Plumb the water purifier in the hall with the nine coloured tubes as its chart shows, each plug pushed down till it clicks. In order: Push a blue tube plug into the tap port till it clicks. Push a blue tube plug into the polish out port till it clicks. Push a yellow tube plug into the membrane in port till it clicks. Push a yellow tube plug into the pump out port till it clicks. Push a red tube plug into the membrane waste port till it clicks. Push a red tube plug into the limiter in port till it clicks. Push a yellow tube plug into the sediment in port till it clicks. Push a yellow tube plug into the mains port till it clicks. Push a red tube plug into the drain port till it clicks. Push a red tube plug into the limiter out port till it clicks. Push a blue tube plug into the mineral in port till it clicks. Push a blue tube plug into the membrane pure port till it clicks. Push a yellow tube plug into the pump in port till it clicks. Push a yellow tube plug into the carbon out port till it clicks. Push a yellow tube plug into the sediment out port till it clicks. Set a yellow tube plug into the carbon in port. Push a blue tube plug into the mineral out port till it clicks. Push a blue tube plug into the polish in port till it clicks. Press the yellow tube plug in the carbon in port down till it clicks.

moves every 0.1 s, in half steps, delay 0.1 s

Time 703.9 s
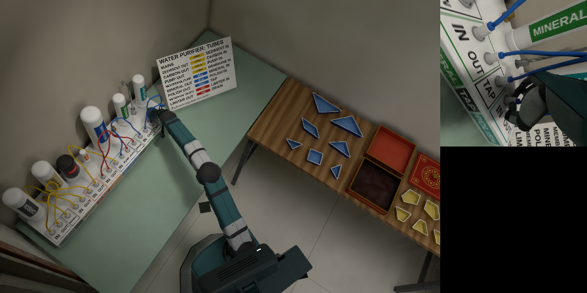C563 R462880482520588543411499545003t516534605i518559608m506545563e523812377

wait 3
R502508499
R502498499
R502496499
hold
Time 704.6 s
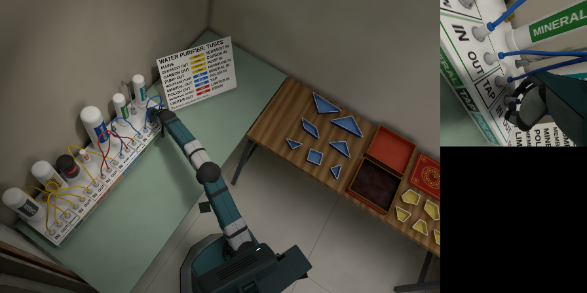C563 R462880482521588542410500545003t516534605i518559608m506545563e524812377

R504496501
hold
hold
hold
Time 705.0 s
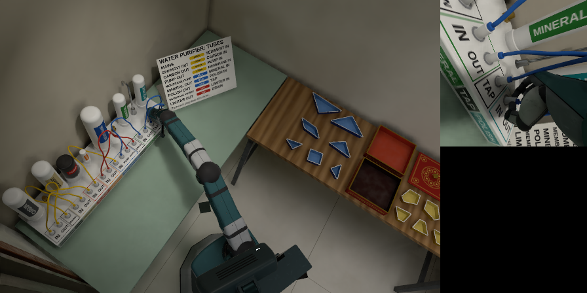C563 R462880482521588542410500544003t517534606i518559608m506545563e524812376

hold
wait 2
Rt501509496i502491494m500499503
Rt500498501i500502498m500500506
Rt500492501i499509499m500499510
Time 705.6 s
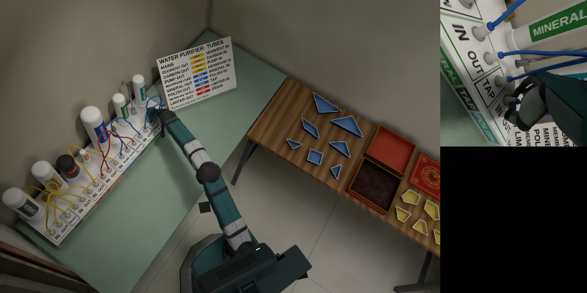C563 R462880482521588542410500544003t517534606i518559609m506545564e524812377

Rt500491501i499509499m500499509
R498502501t500492501i499508500m500499510
Rt500497500i500503500m500500508
Rm500501507
